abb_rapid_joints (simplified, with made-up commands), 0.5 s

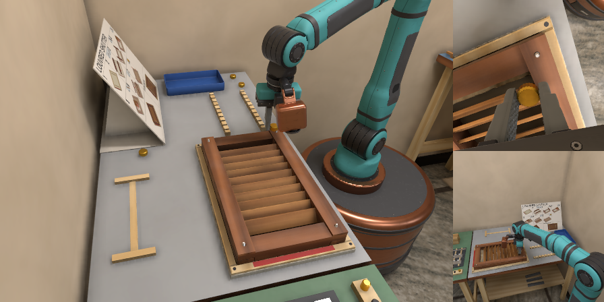R joints -26 -6 112 0 73 -59, 533 235 100, 0 0 -100, -100 8 0, 25. Camera 793 966 607, -13 -77 -62, -99 16 2
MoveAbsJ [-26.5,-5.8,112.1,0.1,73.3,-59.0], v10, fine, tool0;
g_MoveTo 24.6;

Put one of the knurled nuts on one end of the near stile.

MoveAbsJ [-24.3,-8.3,116.5,0.0,71.9,-72.5], v100, fine, tool0;
g_MoveTo 0.0;
